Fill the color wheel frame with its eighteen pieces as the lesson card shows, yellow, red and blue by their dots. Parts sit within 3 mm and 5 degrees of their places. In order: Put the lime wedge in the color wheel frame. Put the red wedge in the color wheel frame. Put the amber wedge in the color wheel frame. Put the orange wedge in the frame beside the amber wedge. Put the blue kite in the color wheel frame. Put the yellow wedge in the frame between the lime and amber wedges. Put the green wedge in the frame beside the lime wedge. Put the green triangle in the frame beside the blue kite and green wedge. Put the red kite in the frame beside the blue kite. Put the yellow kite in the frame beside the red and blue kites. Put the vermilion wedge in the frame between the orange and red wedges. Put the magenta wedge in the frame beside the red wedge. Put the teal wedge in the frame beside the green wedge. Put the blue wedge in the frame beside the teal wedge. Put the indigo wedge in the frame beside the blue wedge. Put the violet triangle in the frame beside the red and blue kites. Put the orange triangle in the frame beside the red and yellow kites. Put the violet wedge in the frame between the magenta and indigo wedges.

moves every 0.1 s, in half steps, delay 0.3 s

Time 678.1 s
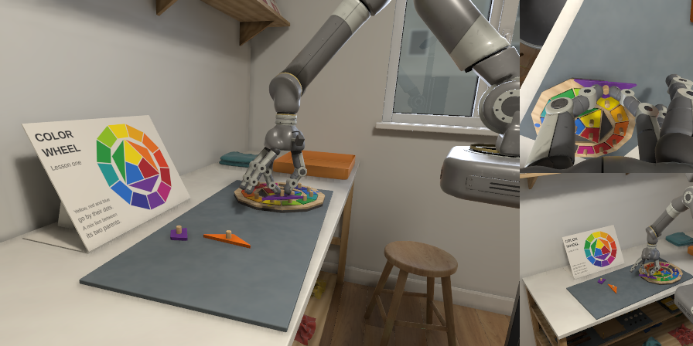C514 R519569485498600491404496474009t500482676i530606670m500514678r470605670e587431470

R512498625502536501500
R513500617500534500500
R510506593500528500500
R508510569502520501500
R504518536502510501500
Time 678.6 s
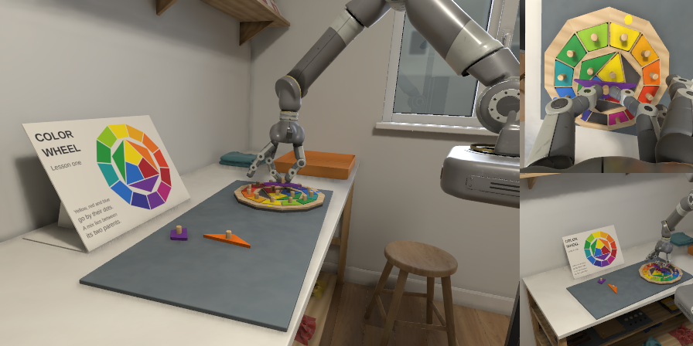C514 R522569521495600491401496509009t500482676i530606670m500514678r470605670e588436483

R502526516502504501500
R498524504
R501518498
R501510498
hold
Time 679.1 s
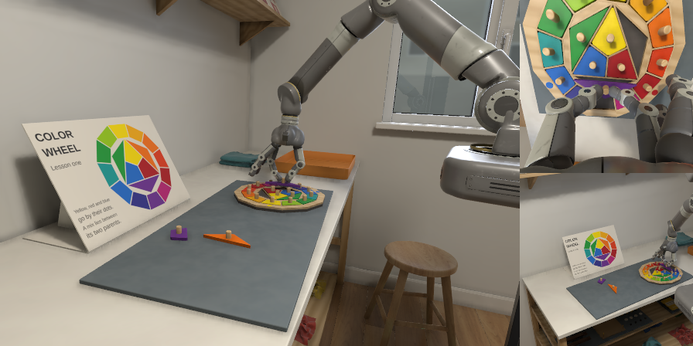C514 R523574534494600492403496523009t500482676i530606670m500514678r470605670e586442490

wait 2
R498500499
R498502499
R500504500
R500506500
R500508500
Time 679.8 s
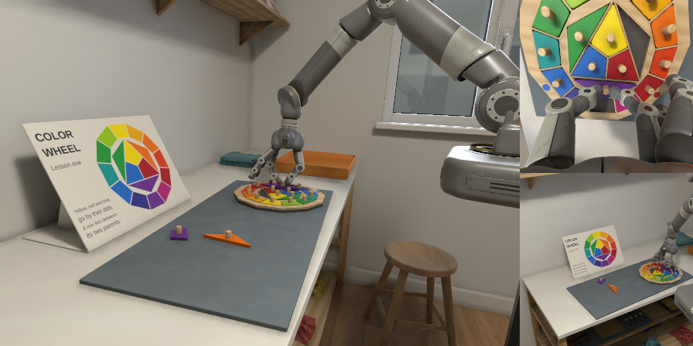C514 R523576534494600493403495522009t500482676i530606670m500514678r470605670e585443491

R500508500
R500508500
hold
hold
hold
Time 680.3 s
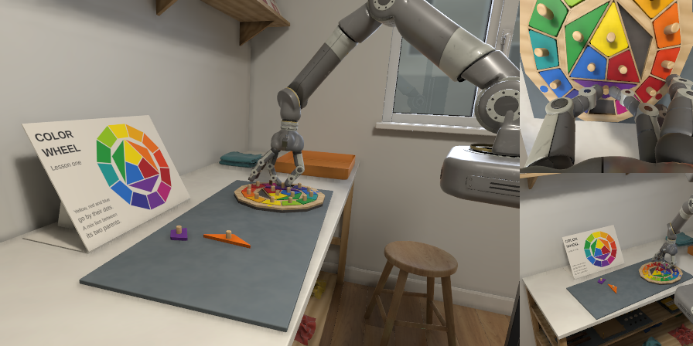C514 R523578534494600493403496522009t500482676i530606670m500514678r470605670e585444491

Rt500504499m500494498
R500498500t500501500m500498500
R500496500t500499500m500501500
R500492500t500498500m500502500
R500478500t500497499m500503499
R499464497t500496500m500504500
R495462485500502500500t500490500i500509494m500511500r500509494
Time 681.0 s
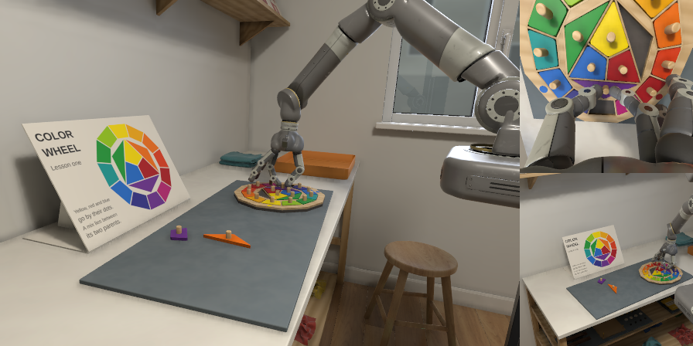C514 R523578534494600493403495522010t500482676i530606670m500515679r470605670e585444491

R488470467t500492500i500512492m500509500r500512492
R476482438500506500500i500512492r500512492
R468494412498508499500i500509493r500509494
R460498396500510500500i500508494r500507495
R458500384500512500500r500505496
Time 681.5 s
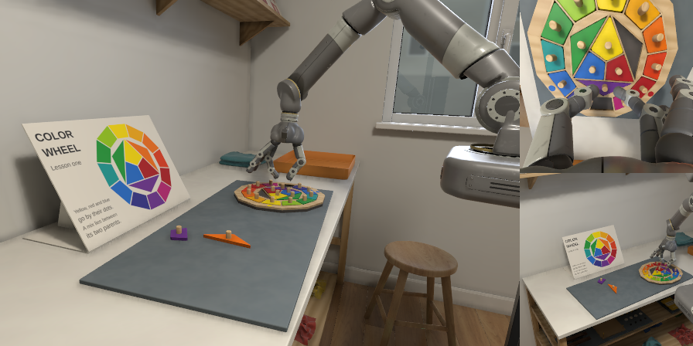C514 R522570530493600493403495523028t500474676i530612666m500524679r470612666e587439487

R456500379500512500500
R454500378500510500500r500502498
R455500381498510499500
R455500381498512499500
R456500379500512500500
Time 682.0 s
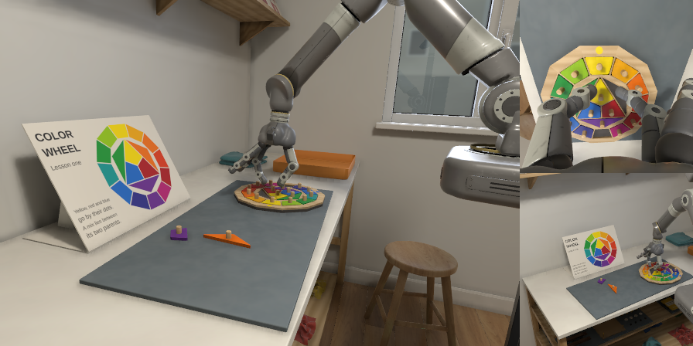C514 R511569501493600494406495533032t500471676i530625657m500526679r470624658e582435472

R456500379500512500500
R455500381500510500500
R455500381500510500500
R456502384499510502500
R460506390499510502500
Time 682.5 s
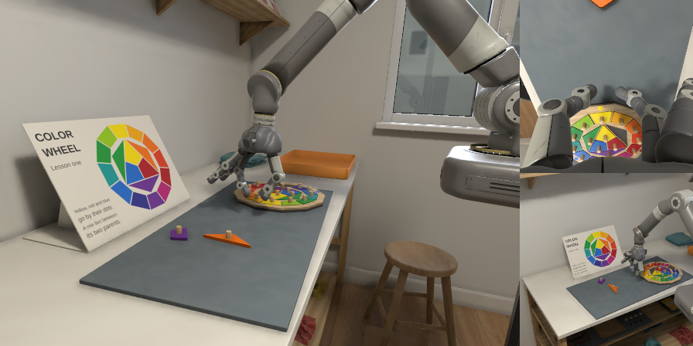C514 R498569467493600494410496544032t500471676i530624657m500526679r470625657e576435455

R468514412499508502500
R477522436500506500500
R486522466
R493516486
R499508497499500502500
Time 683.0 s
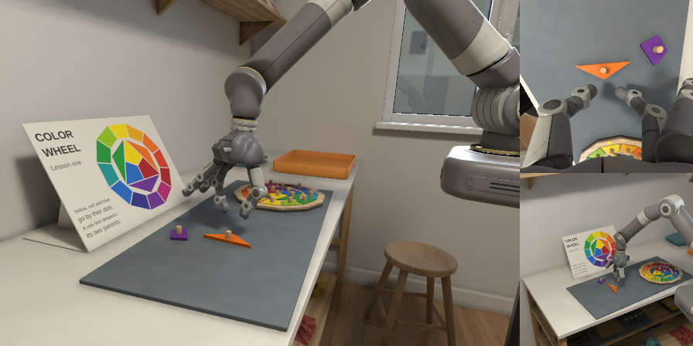C514 R487571437492600495415496553032t500471676i530624657m500526679r470625657e569439439

hold
hold
hold
R499510502t500505500m500495500
R499518502m500494500
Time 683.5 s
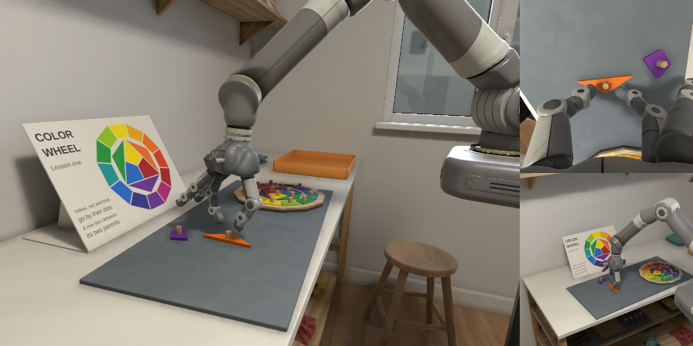C514 R485574432492600495416496554032t500471676i530624657m500526679r470625657e567442436

R497522501t500505500m500494500
R498520499t500505500m500494500
R500516500t500505500m500494500
R502510501t500505500m500494500
Rt500505500m500494500
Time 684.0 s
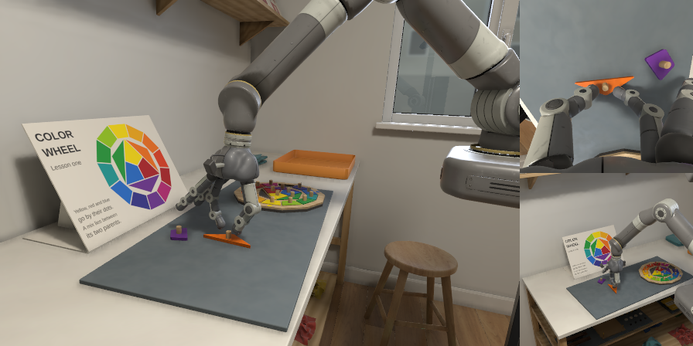C514 R485578432492600495416496554023t500476676i530624657m500521679r470625657e565444436

Rt500505500m500494499
Rt500501500m500497499
Rt500503498i500498501m500493497r500496503
Ri500495505r500493506
Rt500505498i500493506m500492497r500492506
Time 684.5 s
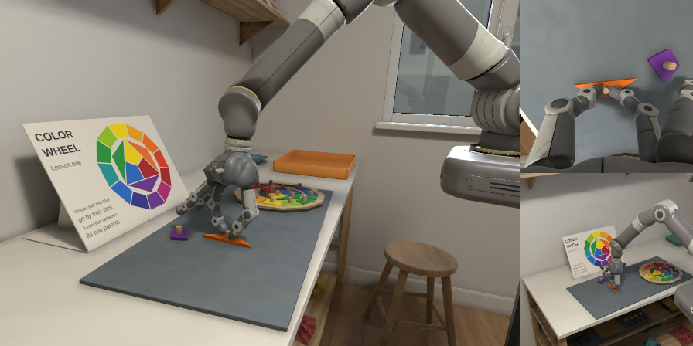C514 R485580432492600495416496554010t500482676i530624657m500514679r470625657e564445436

R500498500i500492506r500492506
R500484500i500492506r500492506
R499468502
R503456512500492500500i500493504r500493505
R507452525500480500500
R512464549500464500500i500495503r500495503
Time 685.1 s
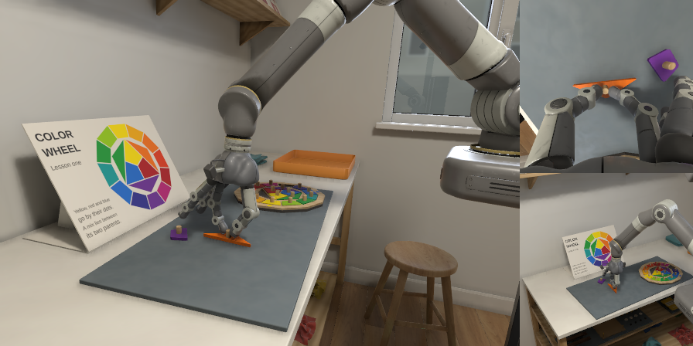C514 R485579432492600495416496554009t500482676i530614665m500513678r470614665e565444436

R518482571498448499500
R521494589499434497500
R521498598500428500500
R522500601500424500500
R524500602501422498500
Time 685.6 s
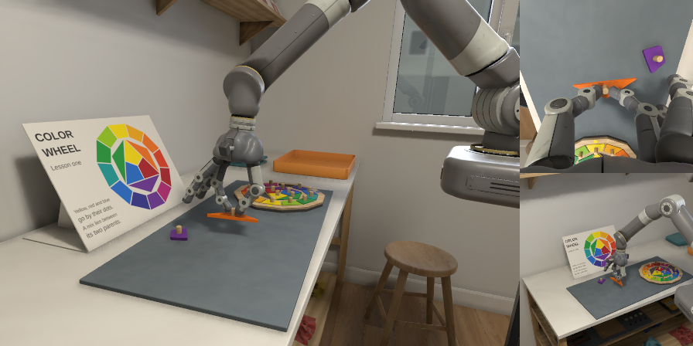C514 R488569442493600493404495529009t500482676i530607670m500513678r470606671e570439446

R524500602499424497500
R525502600498424499500
R525500600500424500500
R525500600500424500500
R523500599500422500500
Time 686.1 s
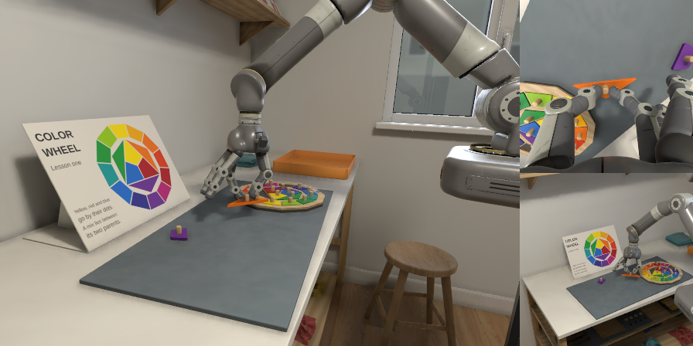C514 R494569470500600490410496457009t500482676i530606670m500513678r470606671e573441467

R525500600502424501500
R525500595502426501500
R523500590501430498500
R518506575501444498500
R512512553500460500500
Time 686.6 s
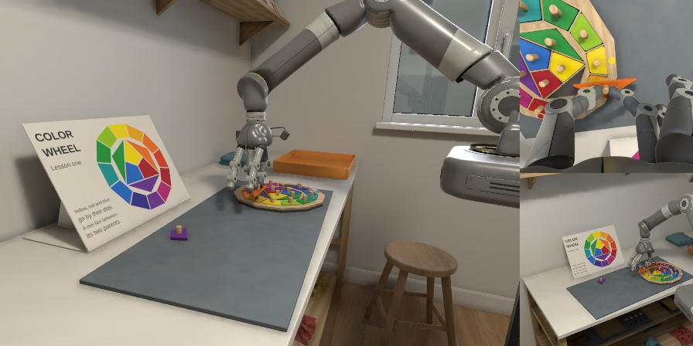C514 R501569498506600492463495407009t500482676i530606670m500513678r470606671e577446484

R508520527502476501500
R502524512
R501524503
R502518501500500500500
R500510500
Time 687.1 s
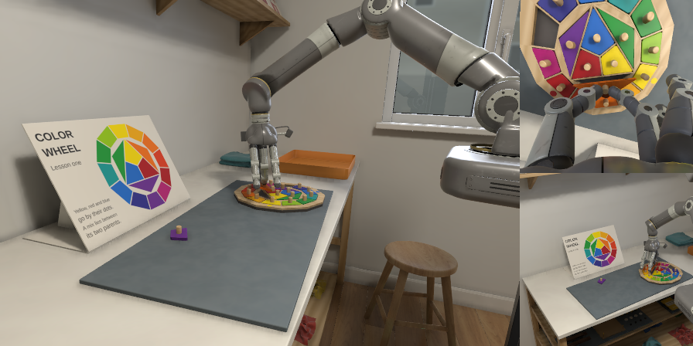C514 R505571516509600496510495401009t500482676i530606670m500513678r470606671e579451493

hold
hold
hold
hold
R500502500
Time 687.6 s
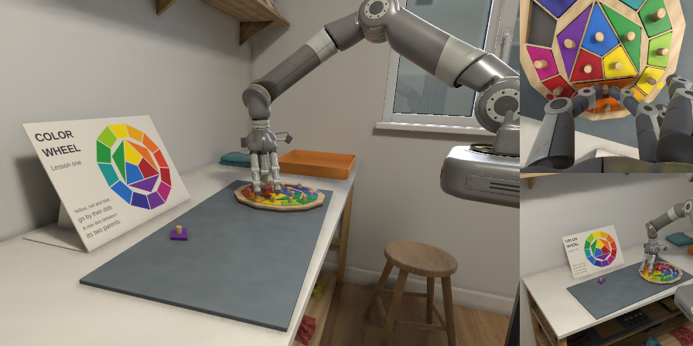C514 R505576517509600496511495401009t500482676i530606670m500513678r470606671e578453494

R500506500
R500508500
R500510500
R502510501
hold
hold
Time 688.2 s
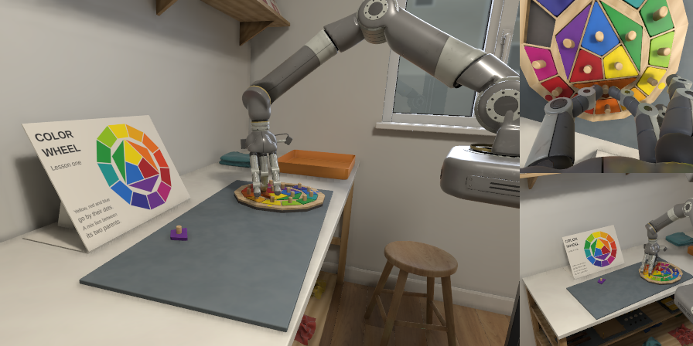C514 R505577517509600496511495401009t500482676i530606670m500513678r470606671e578453494

hold
Rt500502499m500497499
R500498500t500501500m500499500
R500496500t500498500m500501500
R500492500t500497500m500503500
R501478498t500496500m500504500
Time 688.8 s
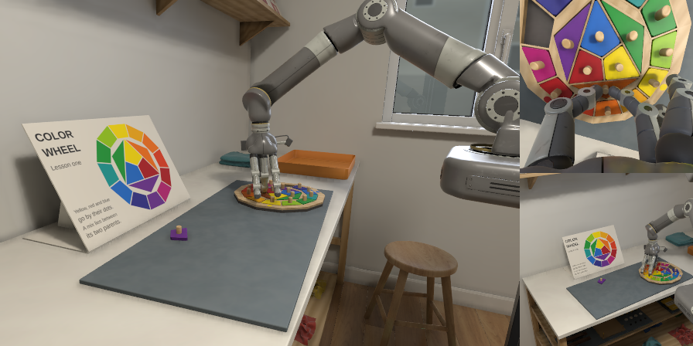C514 R506578517509600496511495401009t500481676i530606670m500514679r470606671e578454494

R499464497t500492500i500505497m500509500r500505497
R491462485500508500500t500492500i500512492m500510500r500512492
R480468470500518500500i500514490m500508499r500514490
R464484446501534498500t500497500i500512491r500512491
R450494424501548498500i500507494r500508494
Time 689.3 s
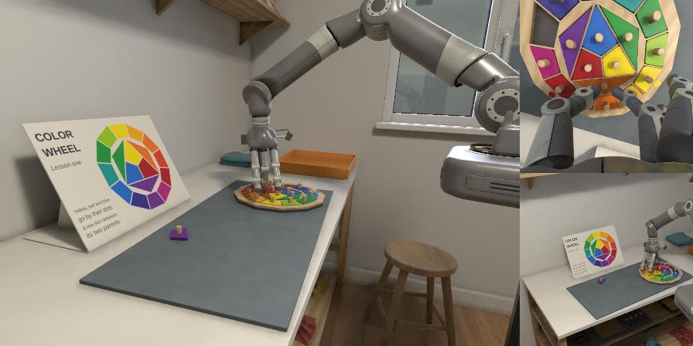C514 R505572516509600496510496401022t500475676i530609669m500521679r470608669e579452493

R440500405500558500500i500504496r500505496
R434500396500564500500
R433500391500566500500
R431502390500568500500i500501499
R431500390499568502500
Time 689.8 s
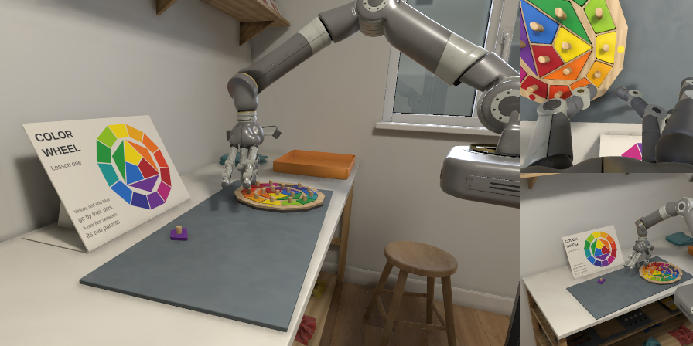C514 R493569496507600493467496406032t500471676i530623658m500527678r470624658e573451484

R432498393499566502500
R433500391499566502500
R433500391499566502500
R434502396501566503500
R437506402501562503500
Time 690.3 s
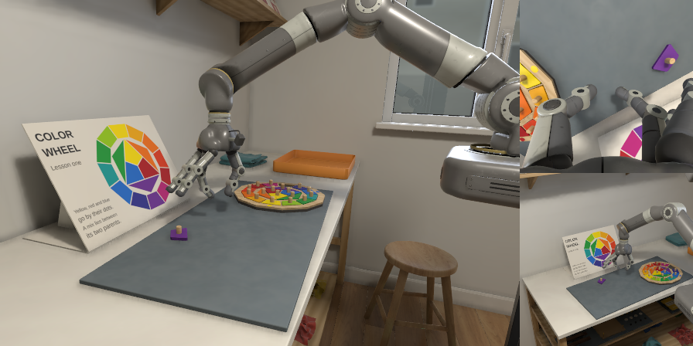C514 R473569466502600490416496446033t500471676i530624657m500527678r470624657e561455467

R449514420499548502500
R463522443499534502500
R478522469499520502500
R492518488499508502500
R498510499499502502500
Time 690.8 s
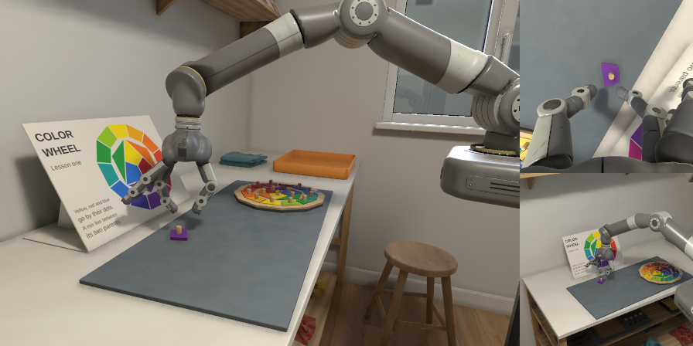C514 R457571439497600491400496498033t500471676i530624657m500527678r470624657e552464448

hold
hold
hold
R500508500t500505500m500496500
R500518500
R500524500t500505500m500496500
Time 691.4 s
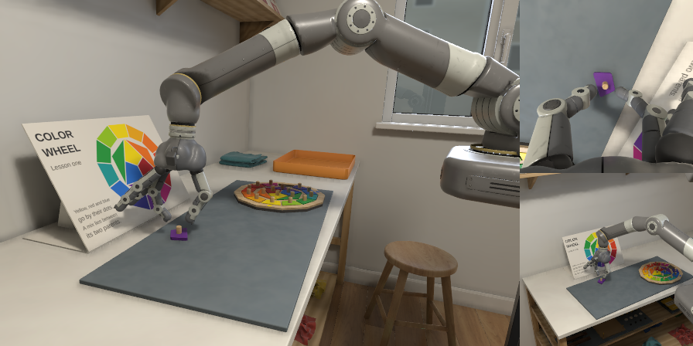C514 R455575436495600491400496505033t500471676i530624657m500527678r470624657e550468445

R500520500t500505500m500496500
R500514500t500505500m500496500
R500510500t500505500m500496500
Rt500505500m500496500
Rt500505500m500496500
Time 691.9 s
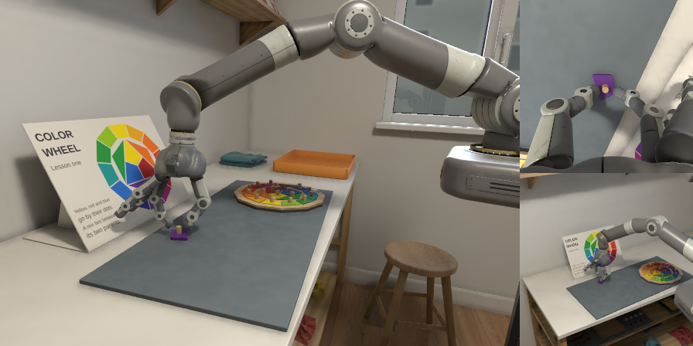C514 R455579436495600491400496505023t500477676i530624657m500522678r470624657e549470445

Rt500505500m500496500
Rt500505500m500495500
Rt500502499i500500501m500497499
Rt500503498i500496503m500494497r500497503
R502498501i500493506r500494505
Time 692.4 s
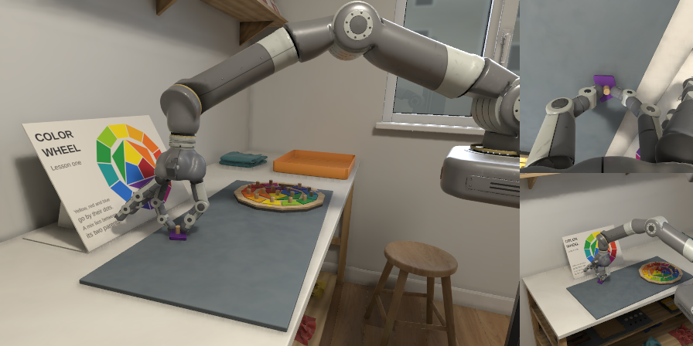C514 R455580436495600491400496505011t500483676i530624657m500517678r470624657e549471445

R502484501t500505498i500493506m500493498r500493506
R501468503i500493506r500494505
R508456512500498500500i500492506r500494504
R517452527500494500500i500492506r500497503
R533464551500486500500i500494504r500497502
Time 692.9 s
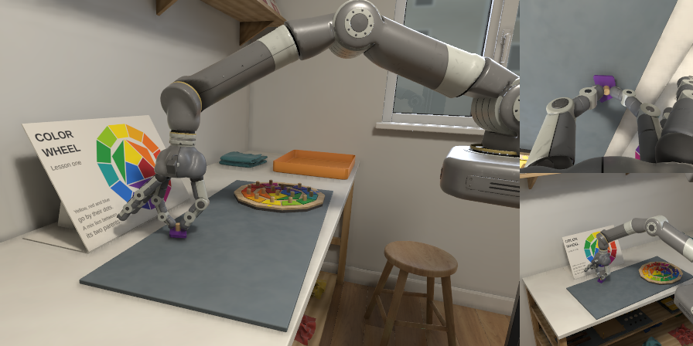C514 R455578436495599491400495504009t500484676i530618662m500516678r470618663e549470445

R547482572501480498500i500496503r500495503
R558494588501474498500
R565498597500472500500
R567498602498472499500i500500499r500496502
R567498602499472497500
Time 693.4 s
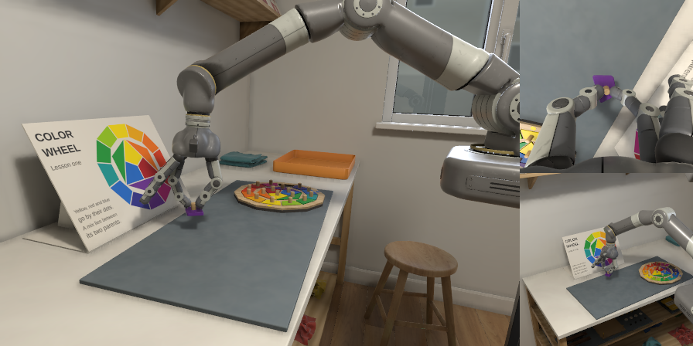C514 R464569450496600491400495492009t500484676i530609669m500516678r470611668e555459452

R566500604501472498500i500499500
R567500602501472498500i500498501r500499501
R567500602501472498500
R567500602501472498500
R567498602500470500500
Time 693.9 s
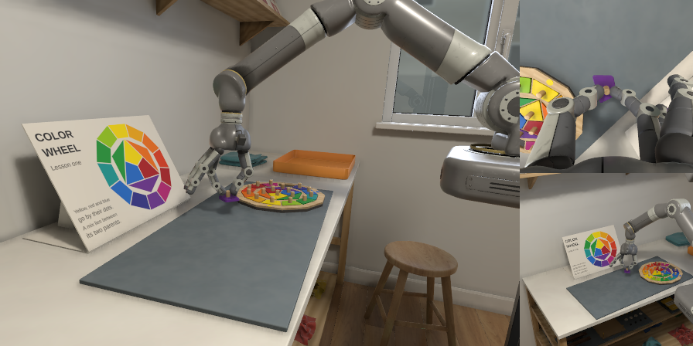C514 R482569478498600490407495464009t500484676i530607669m500516678r470606670e566449469

R567500602498472499500
R567500602499472497500
R567500602501472498500
R568500601501472498500
R567500602501472498500
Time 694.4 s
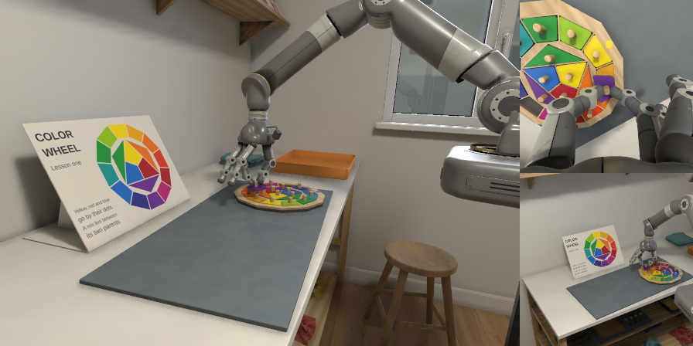C514 R501569507501599490420495440009t500484676i530606670m500516678r470605671e577446484

R564502599500472500500
R560502593500474500500
R549504575500480500500
R536510554503486499500
R520518530503492499500
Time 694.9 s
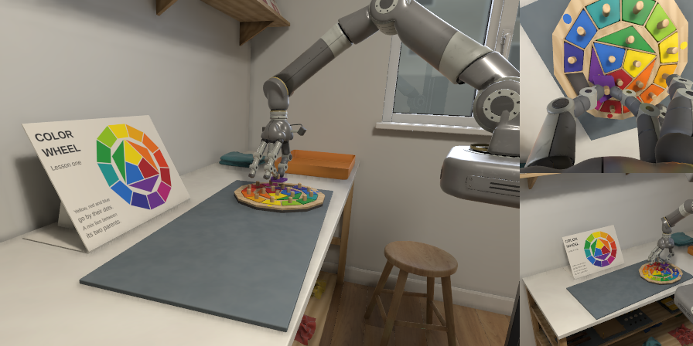C514 R520569535504599491440495420009t500484676i530606670m500516678r470605671e588447497

R508526512
R501524503500498500500
R500518500
R501510498
hold
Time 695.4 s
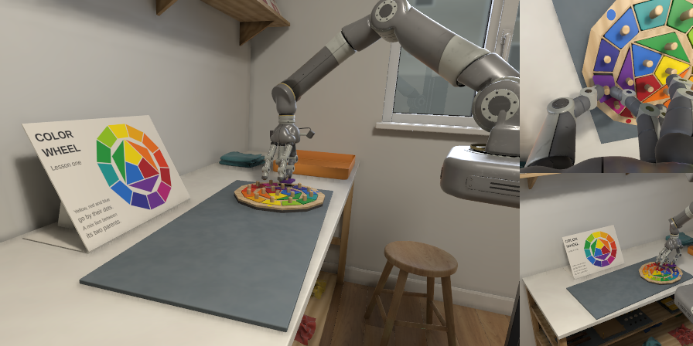C514 R527574546505600491448495415009t500484676i530606670m500516678r470605671e591451504

hold
Rt500504499m500492497
hold
R500500500500502500500
hold
R500502500500502500500
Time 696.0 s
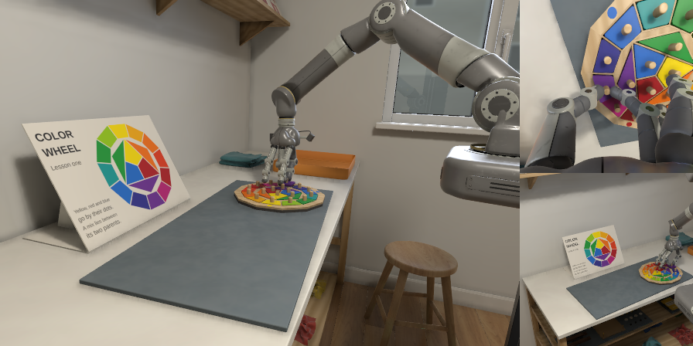C514 R527576546505600491449495414009t500484676i530606670m500516678r470605671e591452504

R498504499
R498506499
R500506500
R502508501
R500508500
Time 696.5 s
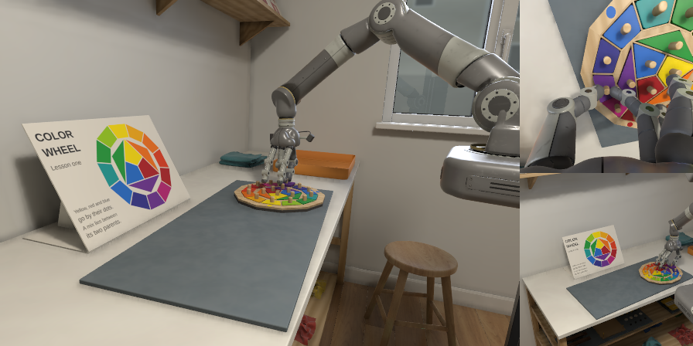C514 R527576546505599491447495415009t500484676i530606670m500516678r470605671e590452505

hold
R500502500
hold
hold
R500498500t500504499m500494498
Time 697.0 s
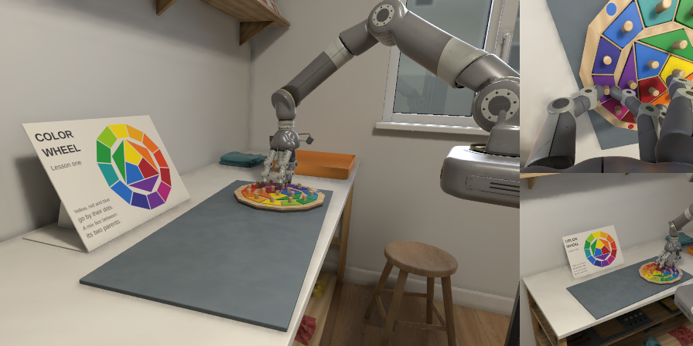C514 R527578546505599491447495415009t500484676i530606670m500516678r470605671e590453505

Rt500501500m500498500
R500496500t500499500m500501500
R500492500t500498500m500502500
R501472498t500496500m500503500
R501448498t500495500m500504500
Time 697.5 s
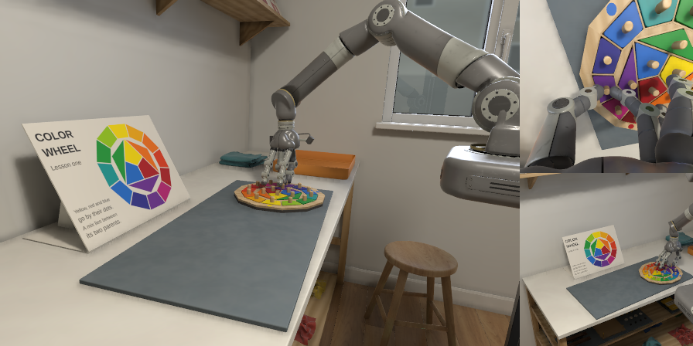C514 R527578546505599491447495415009t500484676i530606670m500516678r470605671e590453505

R498424490502500501500t500488500i500509494m500511500r500509494
R497412477t500481499i500513491m500518499r500514490
R492412447504500502500t500475499i500514490m500524499r500515489
R489422419507500503500t500473500i500510493m500527500r500511492
R485446402507500503500t500472500i500506495m500527500r500506495
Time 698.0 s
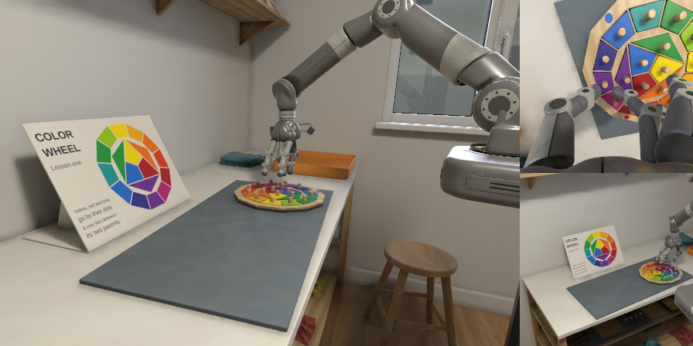C514 R526567545504600492448496415022t500477677i530608669m500522679r470607670e593447501

R485470402507500503500t500471500i500503497m500527500r500503497
R489490428506500502500t500471499i500501499m500527499
R495498456504500502500t500480499i500503497m500518499
R497500481t500488499i500503497
Ri500505496m500502500r500501500
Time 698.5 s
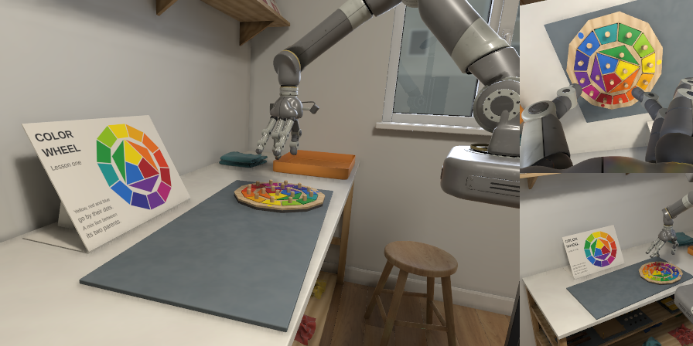C514 R523549524501600499448499415098t500440677i530621660m500561679r470623658e598431485

Ri500503497
hold
Ri500505496
Ri500505496
hold
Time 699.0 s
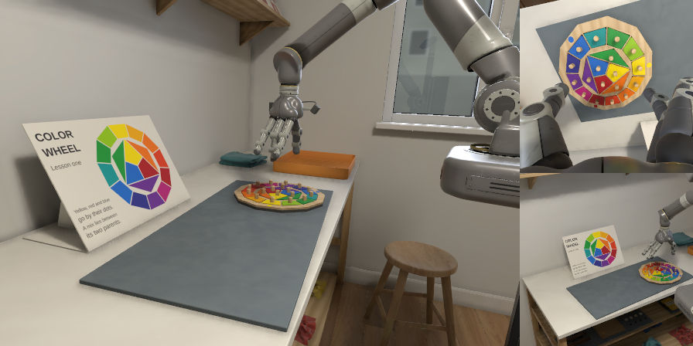C514 R522549518500600500447501415135t500420676i530621660m500579678r470625656e599428481

hold
hold
hold
hold
hold
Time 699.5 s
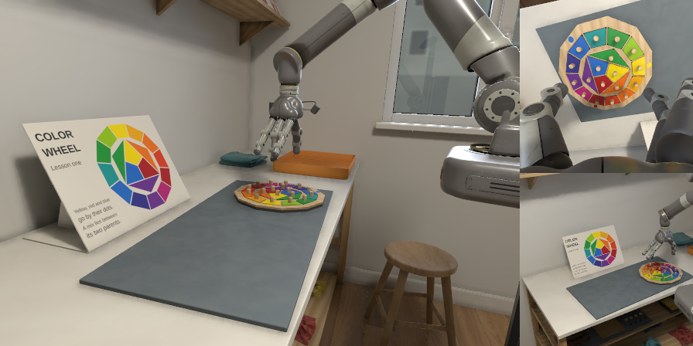C514 R522549518500600500448500415136t500419676i530624658m500578678r470625657e599428481

hold
hold
hold
hold
hold
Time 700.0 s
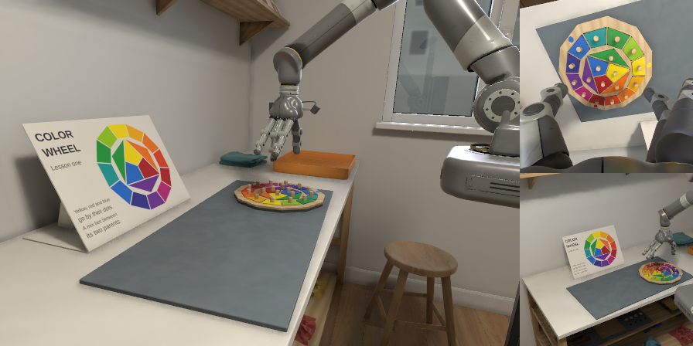C514 R522549518500600500448500415137t500419676i530624657m500578678r470625657e599428481

hold
hold
hold
hold
hold
